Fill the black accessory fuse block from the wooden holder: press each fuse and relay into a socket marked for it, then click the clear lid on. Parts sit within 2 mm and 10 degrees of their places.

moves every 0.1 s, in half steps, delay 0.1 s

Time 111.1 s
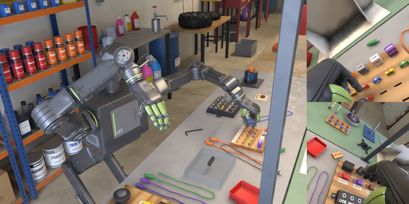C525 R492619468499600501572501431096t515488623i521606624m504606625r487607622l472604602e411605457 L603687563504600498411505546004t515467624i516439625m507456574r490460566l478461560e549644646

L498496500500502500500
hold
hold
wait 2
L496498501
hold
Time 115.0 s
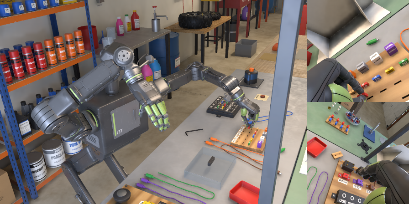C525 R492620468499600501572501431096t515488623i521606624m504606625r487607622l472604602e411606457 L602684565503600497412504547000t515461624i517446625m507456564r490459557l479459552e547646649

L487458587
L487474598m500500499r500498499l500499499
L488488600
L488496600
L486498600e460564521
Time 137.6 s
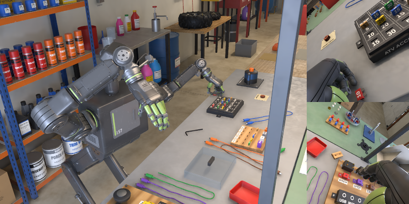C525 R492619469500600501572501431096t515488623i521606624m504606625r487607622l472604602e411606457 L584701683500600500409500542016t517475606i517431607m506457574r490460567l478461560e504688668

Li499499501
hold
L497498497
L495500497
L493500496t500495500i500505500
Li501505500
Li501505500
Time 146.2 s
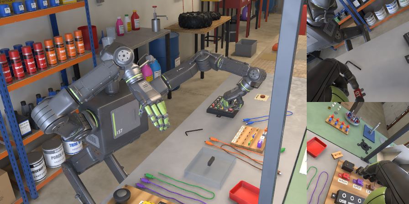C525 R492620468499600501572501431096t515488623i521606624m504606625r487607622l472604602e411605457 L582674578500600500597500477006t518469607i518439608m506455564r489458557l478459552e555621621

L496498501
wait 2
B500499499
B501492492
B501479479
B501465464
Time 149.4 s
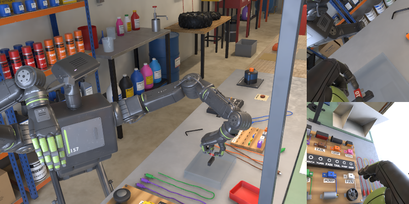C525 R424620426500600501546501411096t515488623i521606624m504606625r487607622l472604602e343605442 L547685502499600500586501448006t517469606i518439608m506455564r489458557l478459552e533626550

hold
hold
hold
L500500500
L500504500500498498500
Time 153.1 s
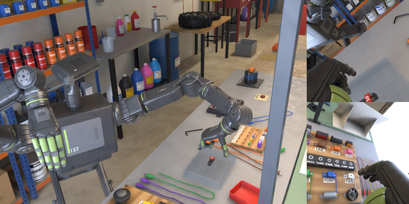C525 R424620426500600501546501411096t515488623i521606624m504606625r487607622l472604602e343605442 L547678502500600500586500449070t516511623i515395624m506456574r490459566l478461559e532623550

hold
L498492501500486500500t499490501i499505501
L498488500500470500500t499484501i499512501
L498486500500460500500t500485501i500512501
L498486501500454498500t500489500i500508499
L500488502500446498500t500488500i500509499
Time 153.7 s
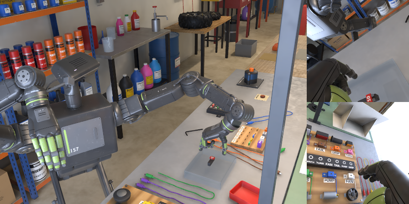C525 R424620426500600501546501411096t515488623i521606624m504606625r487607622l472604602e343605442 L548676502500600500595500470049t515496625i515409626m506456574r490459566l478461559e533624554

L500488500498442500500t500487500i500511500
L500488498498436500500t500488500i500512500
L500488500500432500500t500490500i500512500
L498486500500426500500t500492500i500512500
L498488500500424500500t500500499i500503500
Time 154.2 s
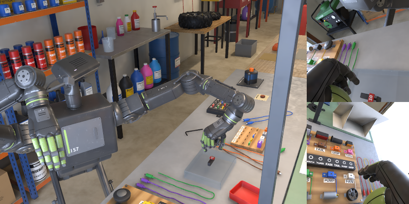C525 R424620426500600501546501411096t515488623i521606624m504606625r487607622l472604602e343605442 L548674502500600501596500528024t515479625i515425625m506456574r490459566l478461559e533628568

L500490500498420500500t501495499i501507499m500500497r500500497l501499498e492538574
L501494502498418500500t500501500i500502500m499500500r500501500l501500500
L500498502499418498500t500496499i500506499m500500499r500500499l500500499
L498500500496418493500t500498500i499500500m500500502r500500502l500500501
L497498497495418486500i500503500m500500501r500500501e500648516
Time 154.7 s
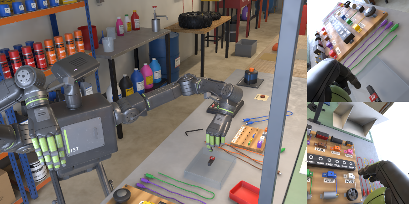C525 R424619426500600501546501411096t515488623i521606624m504606625r487607622l472604602e343605441 L549673502502600500551499586016t515476624i515432625m506456573r490460565l479461558e531648585

L497496495494418480500i500499501
L499496496496418474500t500498500i501503500
L499496498501420471500t500500501i500499500
L499498498505424470500
L499498496509428469500
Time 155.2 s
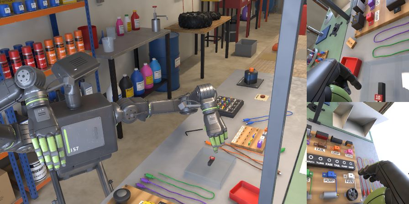C525 R424620426500600501546501411096t515488623i521606624m504606625r487607622l472604602e343605441 L549672501522597505480500598014t515474624i516433625m506457574r490460566l479461559e531662585

L499498494511432472500
L500496492512436474500e495328470
L500498492515442479500
L498498491514450485500
L499496494509456490500
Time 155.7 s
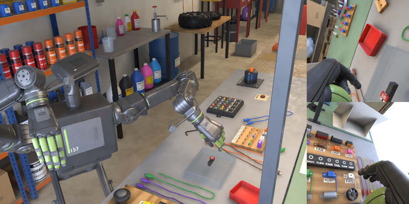C525 R424619426500600501546501411096t515488623i521606624m504606625r487607622l472604602e343605442 L550672500533588535429499570015t515474625i515432625m506456574r490460566l479461559e529623575

L499498496506466493500
L500498498503480497500
hold
hold
hold
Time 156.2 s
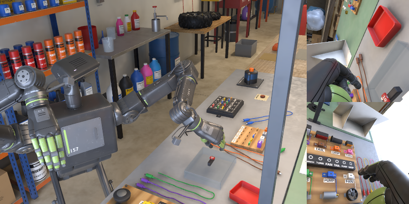C525 R424620426500600501546501411096t515488623i521606624m504606625r487607622l472604602e343605442 L550672500529585544416500554015t515474625i515432625m506456574r490460566l479461559e527615566

L492506500512500493500
L488516497525500483500
L487520495529500480500
L488520497531500481500
L488520497529500480500
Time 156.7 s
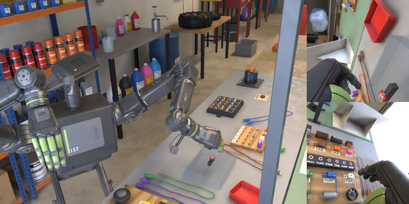C525 R424620426500600501546501411096t515488623i521606624m504606625r487607622l472604602e343605442 L549676500537573558416500554015t515474625i515432625m506456574r490460566l479461559e525609552

L490520500529500482500
L490520500529500482500
L490520500527500482500
L492512498517500488500
hold
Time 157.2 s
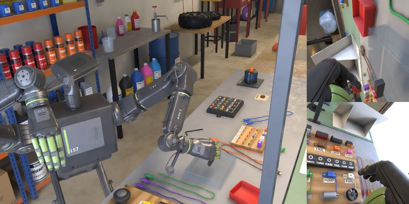C525 R424620426500600501546501411096t515488623i521606624m504606625r487607622l472604602e343605442 L547681500548548574416500554015t515474625i515432625m506456574r490460566l479461559e521608534

hold
hold
hold
L500498502
hold
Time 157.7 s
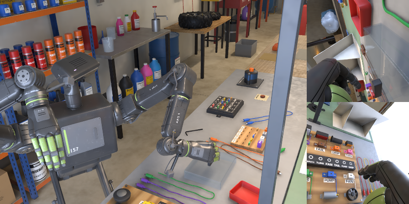C525 R424619426500600501546501411096t515488623i521606624m504606625r487607622l472604602e343605442 L547681500548547574416500554015t515474625i515432625m506456574r490460566l479461559e521608534

L500498502
L500498502
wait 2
L498504501500502500500
L498512501500506500500
L496516501500506500500
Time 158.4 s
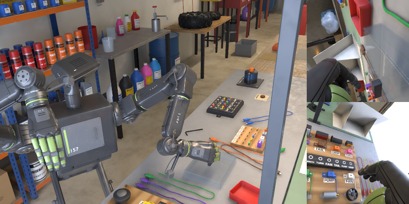C525 R424620426500600501546501411096t515488623i521606624m504606625r487607622l472604602e343605442 L547681500548547574416500555015t515474625i515432625m506456574r490460566l479461559e521608534

L496514501500506500500
L496514501500506500500
L496514501500506500500
L498508501
hold
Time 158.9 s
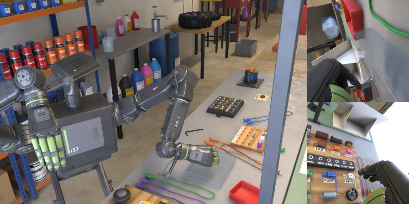C525 R424620426500600501546501411096t515488623i521606624m504606625r487607622l472604602e343605442 L546686500553547571420500560015t515474625i515432625m506456574r490460566l479461559e522610532

hold
L500496500500492500500
L500496500500486500500t500493500i500505500
L500498500500488500500
Li500505500
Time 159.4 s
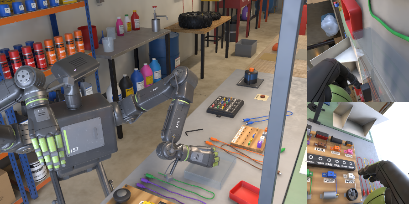C525 R424620426500600501546501411096t515488623i521606624m504606625r487607622l472604602e343605442 L547686500548547574416500555011t515471625i515434625m506456574r490460566l479461559e522610530

Lt499494499i500505500
Lt499499499i500505500
Lt500495499i500504499
Lt501493498i501506498m500500497r500500497l500500498
Li501504498
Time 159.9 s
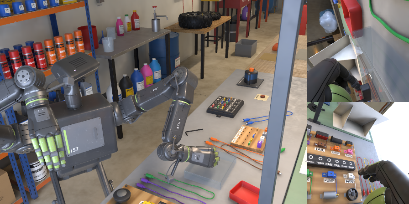C525 R424620426500600501546501411096t515488623i521606624m504606625r487607622l472604602e343605442 L547686500547547575416500554006t515468625i515438626m506456574r490460566l479461559e522610530

Lt501492498i501506498m500500497r500500497l501500497
Lm500500497r500500497
Lm500500497r500500497l501499498
L498496501t501492498i501507498m500500497l500499498
L498490501i501508498m500500497r500499498l500499498
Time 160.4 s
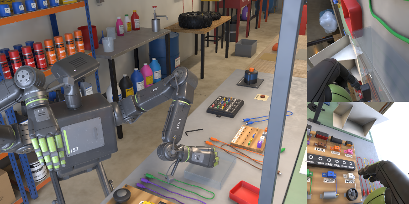C525 R424620426500600501546501411096t515488623i521606624m504606625r487607622l472604602e343605442 L547686500547547575416499554005t515467624i516437625m506456569r490460561l479460555e522610530

L498482501m500500497r500499498l500499498
L497472503m500500497r500499498
L498464501498500500500
L499466498492496500500r500499498l500500499
L499472494488492499500
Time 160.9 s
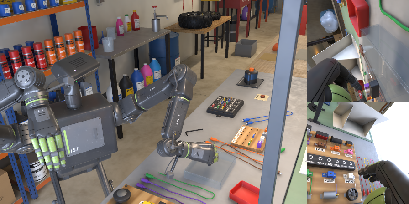C525 R424620426500600501546501411096t515488623i521606624m504606625r487607622l472604602e343605442 L546680500547547574416500554005t515467624i515437625m506456565r490459559l479459553e521607534

L500478490482490500500
L499480485476488498500
L498482483472484497500
L498482483469482499500
L498484481466480498500
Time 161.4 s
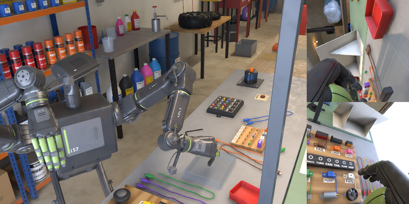C525 R424620426500600501546501411096t515488623i521606624m504606625r487607622l472604602e343605442 L546676496539562568410511542005t515467624i515437625m506456565r490458557l478459552e521606537

L499484479464480497500
L497486477461478499500
L497490477457478498500
L497494477455476498500
L497494477455476498500
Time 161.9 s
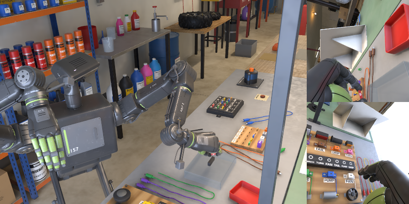C525 R424620426500600501546501411096t515488623i521606624m504606625r487607622l472604602e343605442 L546674488528583548404523516005t515467624i515437625m506456565r490458557l478459552e522607538

L498494475455476498500
L498496475455474499500e512514509
L497496477455474499500t502491498
L497498479455476498500
L497496477455476498500
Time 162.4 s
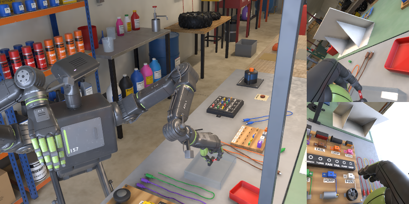C525 R424620426500600501546501411096t515488623i521606624m504606625r487607622l472604602e343605442 L545674480521597515405524482005t515467625i515437625m506456565r490458557l478459552e524610541

L495496478457476498500
L495498478459478498500
L496500481462478497500
L496498481464480497500
L496498483467482498500
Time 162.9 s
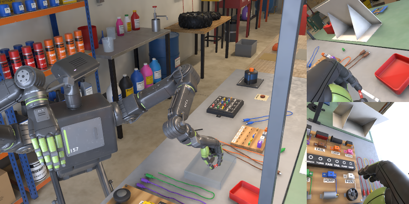C525 R424620426500600501546501411096t515488623i521606624m504606625r487607622l472604602e343605442 L545674473523596483412513454005t516467625i515437625m506456565r490458557l478459552e526612542

L495500486471484499500
L495500486474486498500
L496498489478488499500
L498496491484492500500
L497498497492496500500
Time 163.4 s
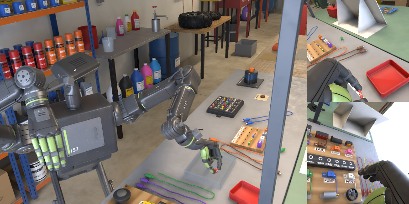C525 R424620426500600501546501411096t515488623i521606624m504606625r487607622l472604602e343605442 L544674468527589464419501441005t516467625i515437625m506456565r490458557l478459552e527613542

hold
L498498501
hold
B500501501
B499506509
B497517524
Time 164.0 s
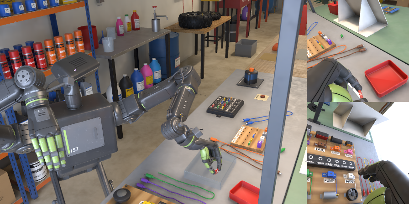C525 R424620426500600501547501411096t515488623i521606624m504606625r487607622l472604602e345605442 L544674468528588463420500440005t516467625i515437625m506456565r490458557l478459552e527613543

B494530540
B492540554
Lt500492498 B490546563
B489549568
B489549567
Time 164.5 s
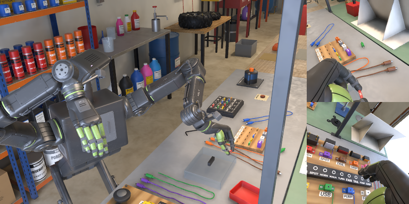C525 R459620445499600501562501421096t515488623i521606624m504606625r487607622l472604602e381605446 L570674507534589468432500426005t516467625i515437625m506456565r490458557l478459552e539614582

B490545561
B492537551
B494527538
B497515522
hold
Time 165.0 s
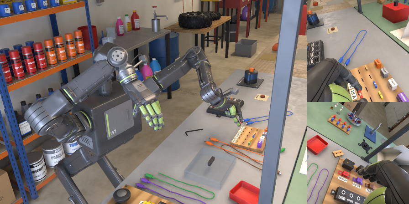C525 R491619471499600501576501435096t515488623i521606624m504606625r487607622l472604602e410606455 L587674554539588475447499415005t515467625i515437625m506456565r490458557l478459552e543613616

hold
hold
hold
hold
hold
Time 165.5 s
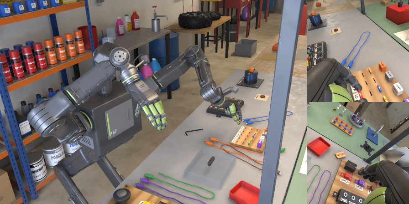C525 R490620470499600501576501435096t515488623i521606624m504606625r487607622l472604602e410605455 L587674553540588476448500415005t515467625i515437625m506456565r490458557l478459552e543613616

hold
hold
hold
hold
L498514500
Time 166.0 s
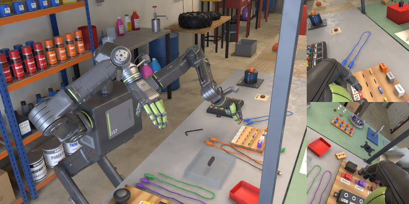C525 R491620470499600501576501435096t515488623i521606624m504606625r487607622l472604602e410605455 L587674554540588476448500415005t515467625i515437625m506456565r490458557l478459552e543613616

L499532498
L501544494
L499548494
L499546496500498500500
L499542498
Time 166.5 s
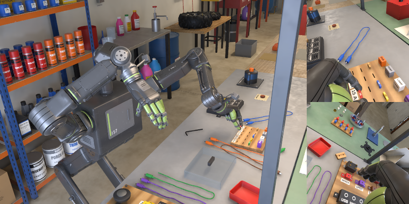C525 R491620470499600501576501435096t515488623i521606624m504606625r487607622l472604602e410605455 L587684553540589476448500415005t515467625i515437625m506456565r490458557l478459552e546617612

L498530500
L498520501
L498510501
hold
hold
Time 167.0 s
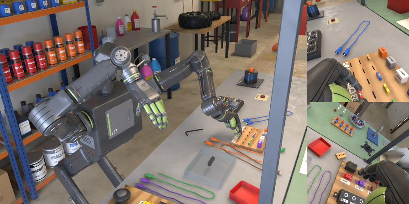C525 R491620471499600501576501435096t515488623i521606624m504606625r487607622l472604602e410605455 L587691553540589476449500414005t515467625i515437625m506456565r490458557l478459552e547619610

hold
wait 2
L500500502499500498500
L500502502
L498504501
L498504501
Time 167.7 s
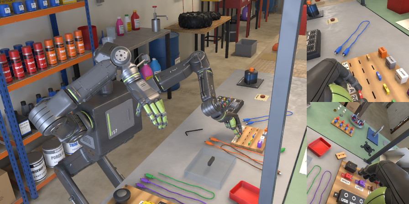C525 R491620471499600501576501435096t515488623i521606624m504606625r487607622l472604602e410605455 L588692553541588475449500414005t515467625i515437625m506456565r490458557l478459552e547619611

L498504501
L498504501
L498506500
L500506500
hold
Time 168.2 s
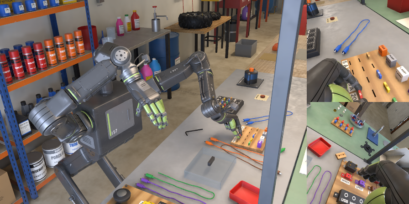C525 R491620471499600501576501435096t515488623i521606624m504606625r487607622l472604602e410605455 L588694553541588475449500414005t515467625i515437625m506456565r490458557l478459552e548620610

L498498501
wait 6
Lt500496499i500504499
Lt500499500i500501500
Lt500502500i500498500
Lt500504500i500496500
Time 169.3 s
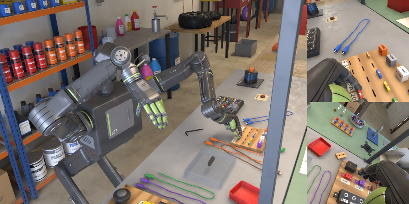C525 R491620471499600501576501435096t515488623i521606624m504606625r487607622l472604602e410605455 L587694553541588475449500414006t515468625i515437626m506456565r490458557l478459552e548620610

Lt500504500
hold
Li500501500
Lt500502500i500501500
L498496500t499506500i500499500m500500502r500500502l500501502
L498494500r500500504l500501504
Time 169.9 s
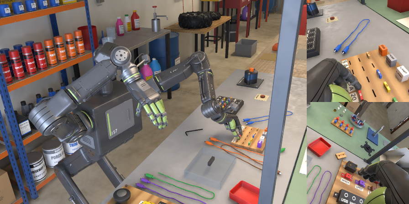C525 R491620471499600501576501435096t515488623i521606624m504606625r487607622l472604602e410605455 L587694553541588475449500414011t516471625i515434626m506456565r490458557l478459552e548620610

L498490501m500500507r500501503l500501503
L498484501t500500499r500503504
L498478501t500498500r500502504l500500502
L498470500t500498500m500500502
L500468500502504500500m500500502
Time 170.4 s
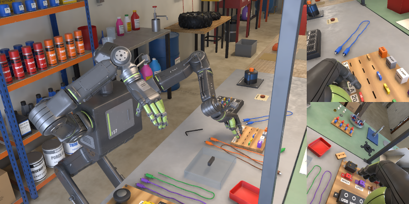C525 R491620471499600501576501435096t515488623i521606624m504606625r487607622l472604602e410605455 L587690553541588476449500414016t515475624i515432626m506456572r490461564l478460556e547618611

L500472502506514501500r500499501l501500502
L500476502508524500500m500500502r500499501l501501502
L500482502512532501500r500499501l500500501
L500486500514538501500t500494500i500506500r500500501l500500501
L502488500516544502500l500500501
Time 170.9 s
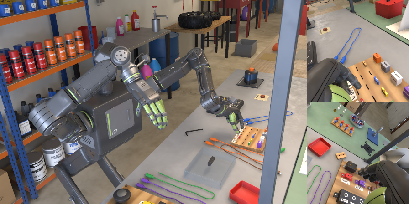C525 R491620471499600501576501435096t515488623i521606624m504606625r487607622l472604602e410605455 L588684553535590475433505426015t515474625i515432626m507457574r490460565l478461559e545616618

L500492500520550503500t500494500i500506500
L500494500522554503500t500496499i500505499m500500499
L500494500519556505500t500492498i501508498m500500497r500500497l500500497
L502494500521558505500t500499500i500501500m499500500r499500500l501500500
L502496500522558503500i500498501m500500501r500500501
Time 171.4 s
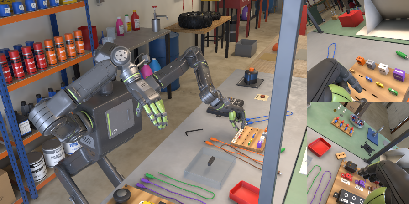C525 R491620471499600501576501435096t515488623i521606624m504606625r487607622l472604602e410605455 L588683553519596478406512468000t515464624i516443625m507457573r490460565l478461558e542618629

L502498500522558503500m500500502
L500498498520556503500t500502500
L499500498520552503500e496520526
L499502498518548502500
L498502500516542502500
